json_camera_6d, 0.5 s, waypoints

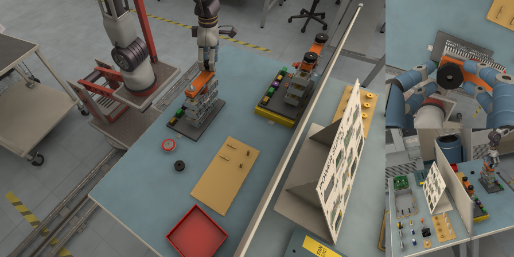R 59 -238 779, 8 57 82, -22 81 -54, 39, tips 19 -28 147, 18 27 146, -18 28 147, -18 -28 146. Camera 766, -8 -57 -82
{"arm": {"position": [0.059, -0.238, 0.779], "rotation": [0.973, 0.132, -0.189, -0.215, 0.811, -0.543], "gripper": 0.039, "thumb": [0.019, -0.028, 0.147], "index": [0.018, 0.027, 0.146], "middle": [-0.018, 0.028, 0.147], "ring": [-0.018, -0.028, 0.146]}}

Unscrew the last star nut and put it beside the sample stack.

{"arm": {"position": [0.059, -0.239, 0.779], "rotation": [0.199, 0.795, -0.573, -0.977, 0.210, -0.048], "gripper": 0.024, "thumb": [0.019, -0.018, 0.147], "index": [0.018, 0.019, 0.146], "middle": [-0.018, 0.018, 0.147], "ring": [-0.018, -0.019, 0.146]}}
